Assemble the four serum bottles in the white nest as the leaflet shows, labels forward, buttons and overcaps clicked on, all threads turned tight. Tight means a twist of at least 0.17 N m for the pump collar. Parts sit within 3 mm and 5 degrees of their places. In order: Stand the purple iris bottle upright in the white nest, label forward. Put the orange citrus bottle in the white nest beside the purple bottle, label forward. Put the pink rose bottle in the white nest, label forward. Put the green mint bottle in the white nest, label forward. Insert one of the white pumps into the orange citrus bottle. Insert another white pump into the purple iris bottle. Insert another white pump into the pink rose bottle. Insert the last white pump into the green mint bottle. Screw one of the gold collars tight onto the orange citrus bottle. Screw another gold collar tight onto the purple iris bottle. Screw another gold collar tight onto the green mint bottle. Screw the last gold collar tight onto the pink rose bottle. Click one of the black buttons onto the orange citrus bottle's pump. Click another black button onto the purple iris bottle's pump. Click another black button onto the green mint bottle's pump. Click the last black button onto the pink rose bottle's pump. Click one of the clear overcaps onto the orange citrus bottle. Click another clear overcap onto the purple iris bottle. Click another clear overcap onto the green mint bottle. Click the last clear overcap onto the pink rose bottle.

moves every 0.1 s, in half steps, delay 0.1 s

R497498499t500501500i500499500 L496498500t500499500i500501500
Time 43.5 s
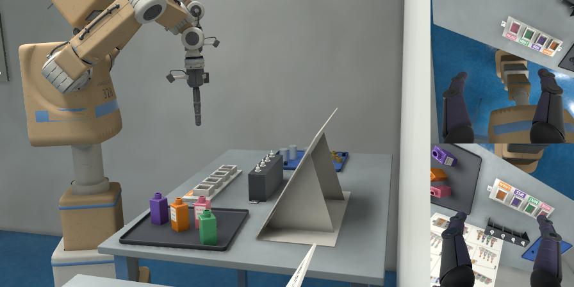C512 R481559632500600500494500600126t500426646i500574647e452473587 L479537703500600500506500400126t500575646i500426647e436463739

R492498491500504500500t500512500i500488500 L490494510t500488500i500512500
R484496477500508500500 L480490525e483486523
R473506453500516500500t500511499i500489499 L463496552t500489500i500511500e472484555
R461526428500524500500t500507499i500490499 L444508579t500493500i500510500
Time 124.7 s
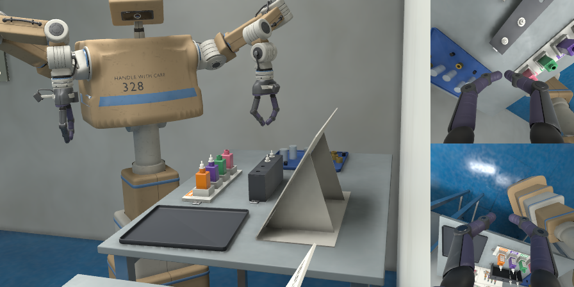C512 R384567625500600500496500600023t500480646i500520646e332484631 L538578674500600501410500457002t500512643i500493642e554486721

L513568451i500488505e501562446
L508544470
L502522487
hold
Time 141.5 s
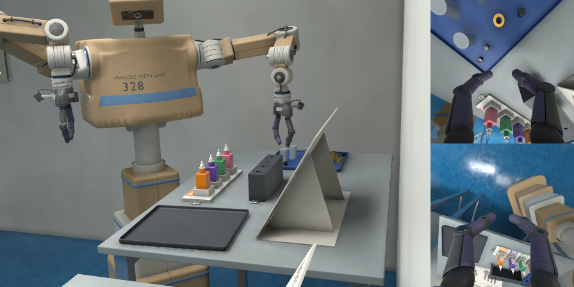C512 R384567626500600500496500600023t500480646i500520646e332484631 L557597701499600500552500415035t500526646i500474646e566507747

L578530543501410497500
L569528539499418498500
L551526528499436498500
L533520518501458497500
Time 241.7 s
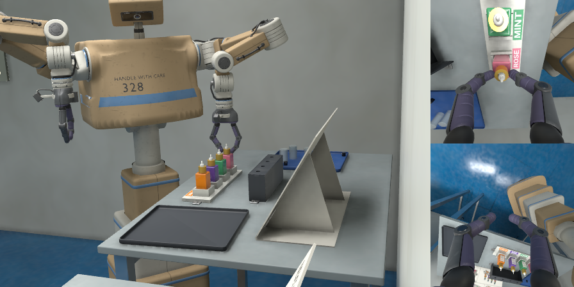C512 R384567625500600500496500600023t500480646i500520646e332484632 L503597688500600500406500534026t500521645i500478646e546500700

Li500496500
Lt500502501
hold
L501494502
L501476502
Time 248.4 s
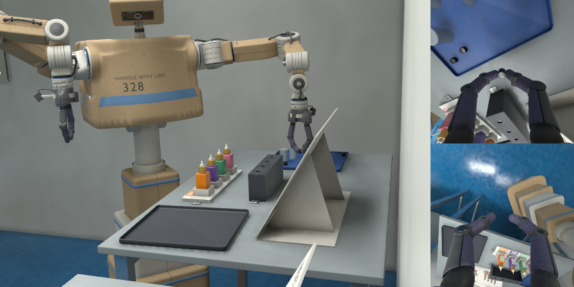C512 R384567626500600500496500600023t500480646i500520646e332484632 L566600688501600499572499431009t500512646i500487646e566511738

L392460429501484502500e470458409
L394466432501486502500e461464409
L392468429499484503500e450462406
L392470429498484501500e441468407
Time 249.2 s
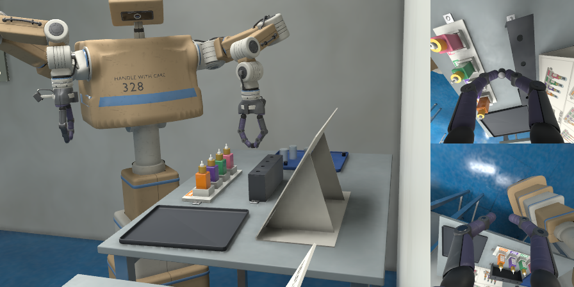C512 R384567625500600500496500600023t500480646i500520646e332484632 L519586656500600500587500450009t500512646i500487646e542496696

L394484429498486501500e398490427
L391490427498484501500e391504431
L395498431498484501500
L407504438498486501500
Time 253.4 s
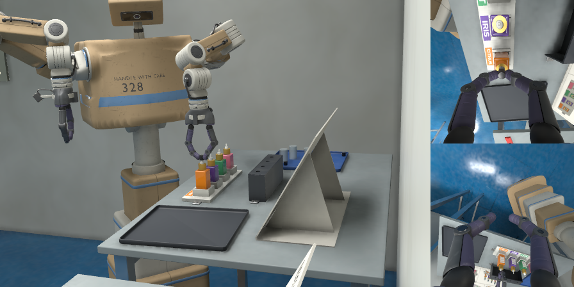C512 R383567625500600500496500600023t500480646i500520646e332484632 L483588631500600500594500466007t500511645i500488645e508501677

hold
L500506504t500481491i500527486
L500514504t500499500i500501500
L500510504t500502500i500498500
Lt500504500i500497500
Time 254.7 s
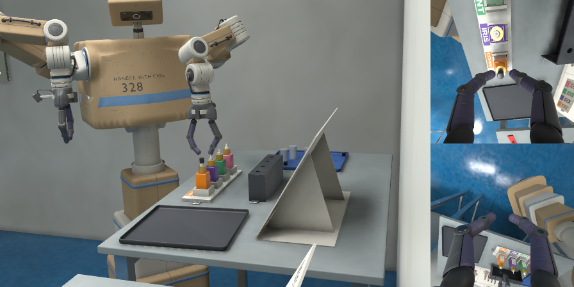C512 R383567625500600500496500600023t500480646i500520646e332484632 L486585635500600499592499460025t500521646i500480647e514497680

L579514605502542499500
L579518605503542501500
L581522608503544501500
L582524605502542499500
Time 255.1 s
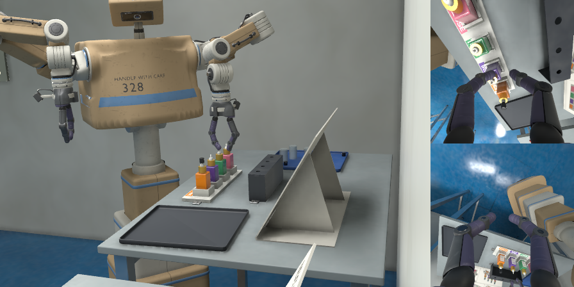C512 R384567625500600500496500600023t500480646i500520646e332484632 L503587656500600499576499435025t500521646i500480647e536494692

L582524605502542499500e575508581
L580526606502542499500e571512591
L579526605502544499500e567520600
L582530605502544499500
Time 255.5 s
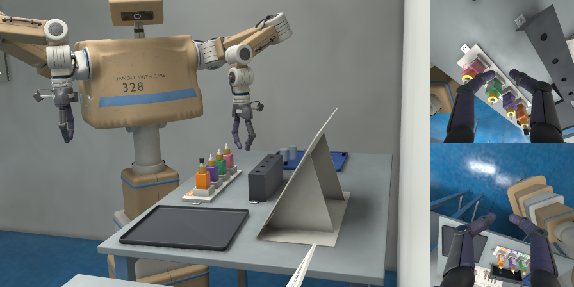C512 R384567625500600500496500600023t500480646i500520646e332484632 L519593678500600499553499415025t500521646i500480647e553496710

L580530602502542499500e555548623
L581532604502542499500
L577532601502542499500
L568532590502538499500
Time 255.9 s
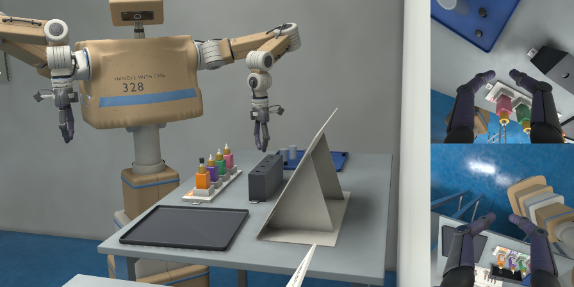C512 R384567626500600500496500600023t500480646i500520646e332484632 L539601702499600500520500402025t500521646i500480647e566508745

L551530568502530499500
L533524545501520497500
L515512522499510498500
hold
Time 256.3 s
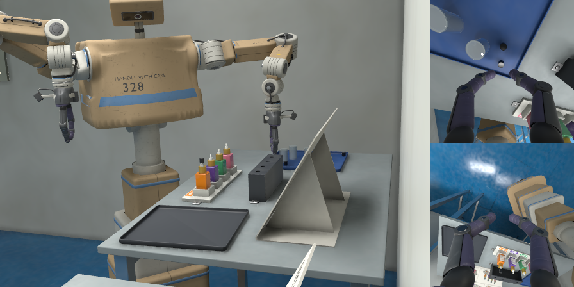C512 R384567626500600500496500600023t500480646i500520646e332484632 L548607715500600500501500400025t500521646i500480647e565515759

hold
hold
hold
hold
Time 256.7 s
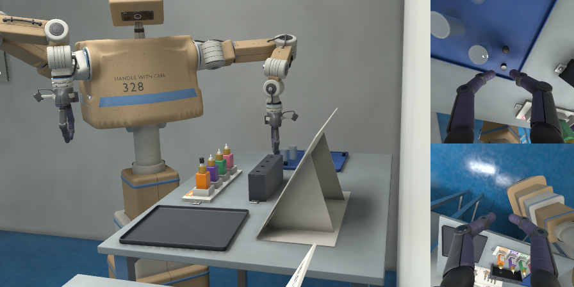C512 R384567626500600500496500600023t500480646i500520646e332484632 L549607715500600500501500400025t500521646i500480647e565515760

L497496499
L496496498
hold
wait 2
L496516500
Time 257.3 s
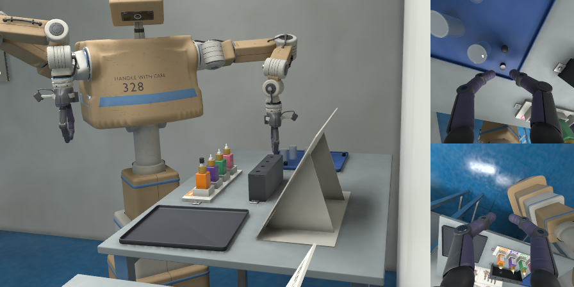C512 R384567626500600500496500600023t500480646i500520646e332484632 L548607714500600500501500400025t500521646i500480647e565514759

L493534500e505514481
Re503500498 L494546501e504524479
L497544502e501524486
Re500504500 L498528501499500498500e501516490
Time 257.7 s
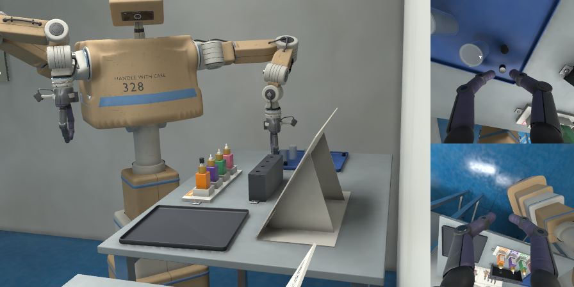C512 R384567626500600500496500600023t500480646i500520646e332484632 L548614714500600500501500400025t500521646i500480647e566517756

hold
hold
hold
Lt500496501i500506500
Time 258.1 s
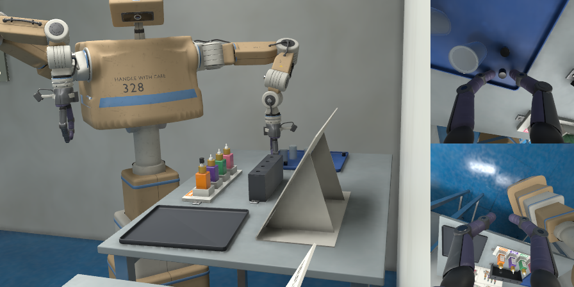C512 R384567626500600500496500600023t500480646i500520646e332484632 L548617714500600500501500400025t500521646i500480647e566519755

hold
Lt500495500i500506500
Lt500494500i500506500
Lt500494500i500506500
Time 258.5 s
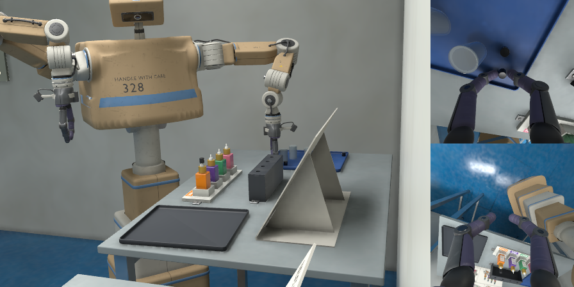C512 R384567626500600500496500600023t500480646i500520646e332484632 L548617714500600500501500400013t500516646i500486647e566519755

Lt500497500i500503500
Lt500494497i500510496
Lt500488494i500519491
Lt500484491i500525486
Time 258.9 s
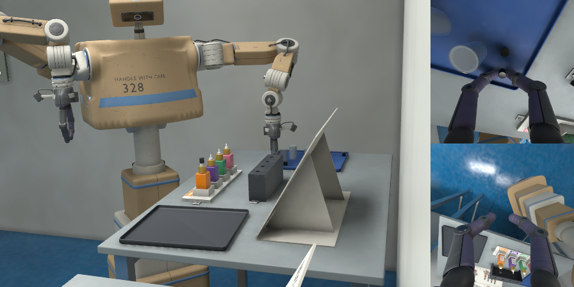C512 R384567626500600500496500600023t500480646i500520646e332484632 L548617714500600500501500400010t500514646i500487647e566519755

Lt500484492i500524487
Lt500484493i500525488
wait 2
L490478494500494500500
L480456481500484500500
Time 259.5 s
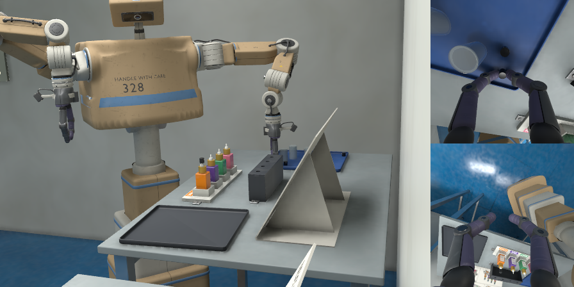C512 R384567626500600500496500600023t500480646i500520646e332484632 L547617714500600500501500400008t500513646i500488647e566519755

L459438457500470500500
L438430432500458500500
L423432420501452502500
L417438412501446502500
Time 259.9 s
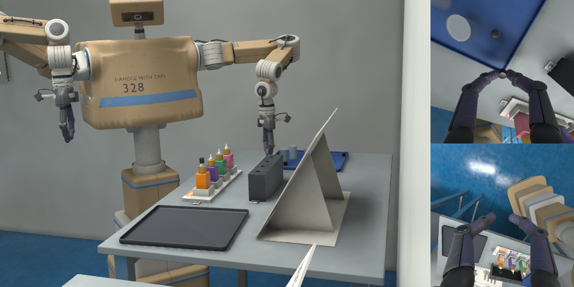C512 R384567626500600500496500600023t500480646i500520646e332484632 L540606705500600500520499402008t500513646i500488647e566514744

L410442409501444502500e458438363
L409446407500442500500e442436367
L412454408500444500500e432454382
L409458402498442501500e423456394
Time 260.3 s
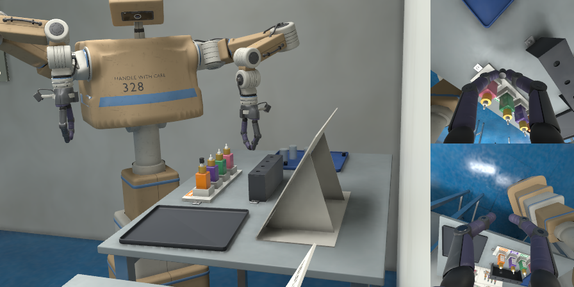C512 R384567625500600500496500600023t500480646i500520646e332484631 L522594686501600500556500417008t500513646i500488647e558502717

L409460402498444501500e414456407
L410466404498444501500e410470416
L412474408498446501500
L418486414498448501500
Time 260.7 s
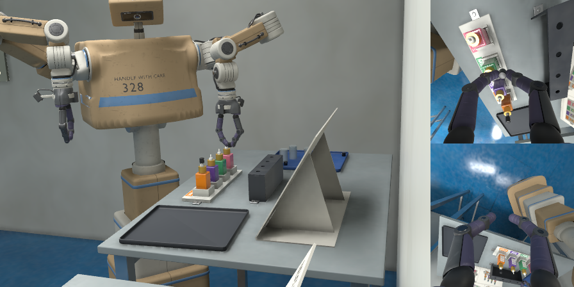C512 R384567625500600500496500600023t500480646i500520646e332484632 L501586663501600501587500451008t500513646i500488647e535493692

L440502436498460501500
L464514461498474501500
L485512486497488502500
L497504499
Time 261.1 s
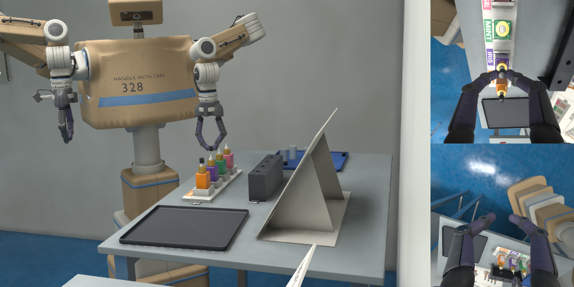C512 R383567625500600500497500600023t500480646i500520646e332484632 L490586651501600501596500473008t500513646i500488647e525496685

hold
hold
hold
hold
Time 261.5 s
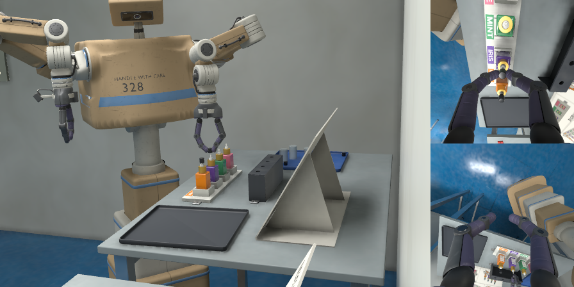C512 R384567625500600500496500600023t500480646i500520646e332484632 L489587650500600500597500475008t500513646i500488647e526497684

L503498505
hold
L503498505
hold
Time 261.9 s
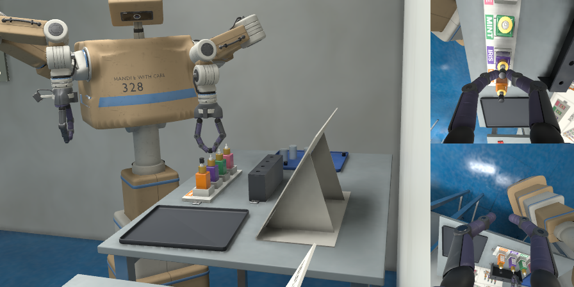C512 R384567625500600500496500600023t500480646i500520646e332484632 L489587650500600500597500475008t500513646i500488647e526497685

hold
hold
L499504503
L499508503
L499510503
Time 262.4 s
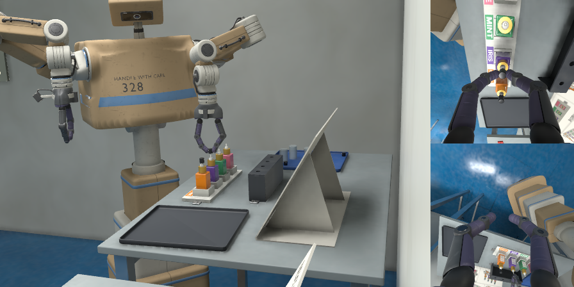C512 R383567625500600500496500600023t500480646i500520646e332484632 L489588650500600500597500475008t500513646i500488647e526497685

L501510502
L502506503
hold
hold
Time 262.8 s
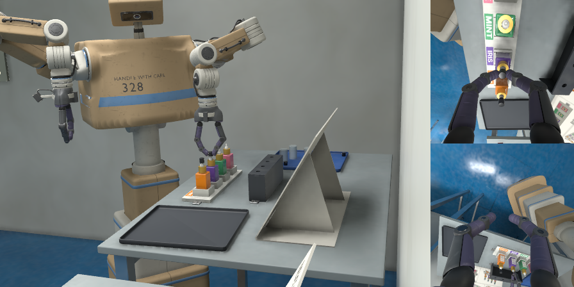C512 R384567625500600500496500600023t500480646i500520646e332484632 L489590650500600500597500475008t500513646i500488647e526499684

L499498503
Lt500480491i500530483
Lt500470482i500543469
Lt500465477i500547461
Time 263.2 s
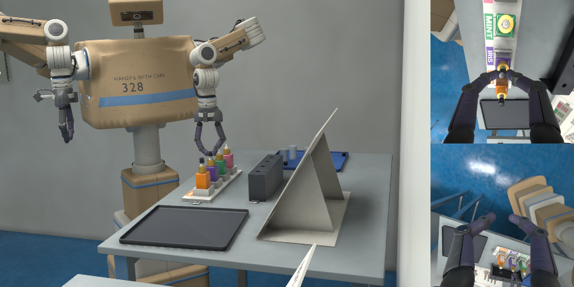C512 R383567625500600500496500600023t500480646i500520646e332484632 L489590650500600500597500475008t500513646i500488647e526499684

Li500548461
L502500503t500466478
L502510503
L502520503
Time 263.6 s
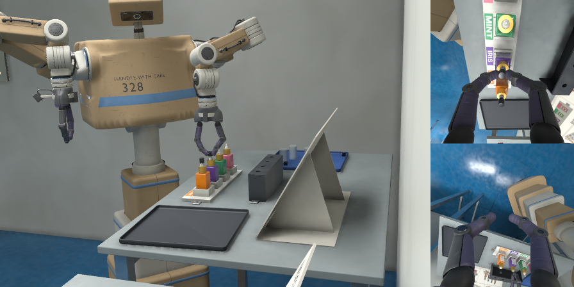C512 R383567625500600500496500600023t500480646i500520646e332484632 L489590650500600500597500475007t500512645i500489646e526499684

L500520504
hold
hold
L499506503
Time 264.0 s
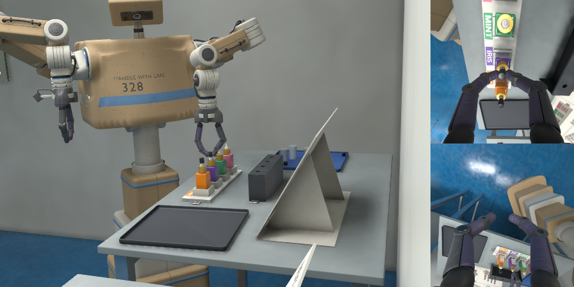C512 R383567626500600500496500600023t500480646i500520646e332484631 L489591650500600499597500475007t500512645i500489646e526500684

L500494504
L500486504
L500478504
hold
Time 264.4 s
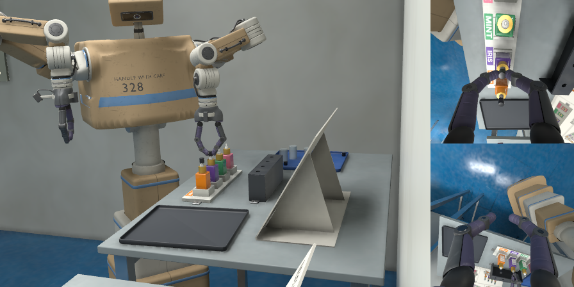C512 R384567625500600500496500600023t500480646i500520646e332484632 L489589650500600500597500475007t500512645i500489646e526498684

L500490504
hold
hold
L501506502t500473485i500539474
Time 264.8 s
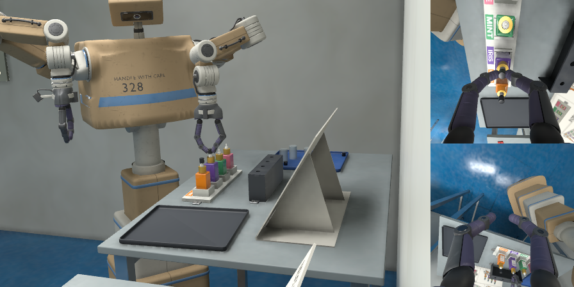C512 R383567625500600500496500600023t500480646i500520646e332484632 L489588650500600500597500475007t500512645i500489646e526498684

L499516503t500490496i500515494
L500512504t500501500i500499500
Lt500503500i500497500
Lt500505500i500496500
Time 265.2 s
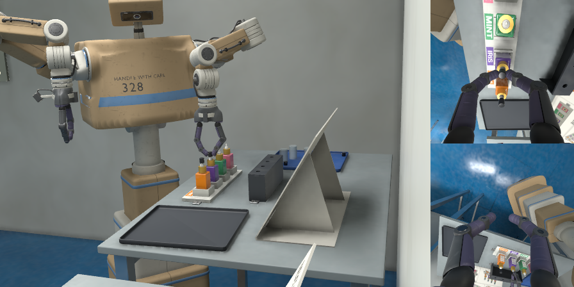C512 R383567625500600500496500600023t500480646i500520646e332484632 L489590650500600500597500475012t500515646i500486647e526499684

L502496503t500507500i500492500
L503480505t500507500
L510464510t500503500i500496500e504472511
L535464533
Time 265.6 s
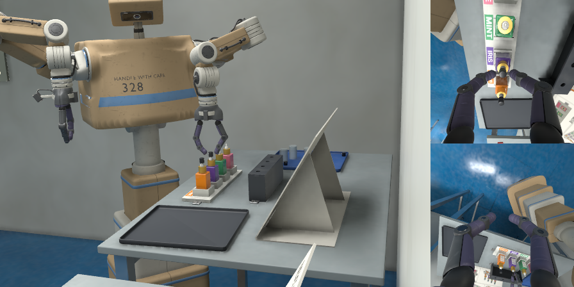C512 R383567625500600500496500600023t500480646i500520646e332484632 L490587651500600500597500475026t500522646i500480647e527496685

L562476559
L584492578
L593506585502500499500
L595518588
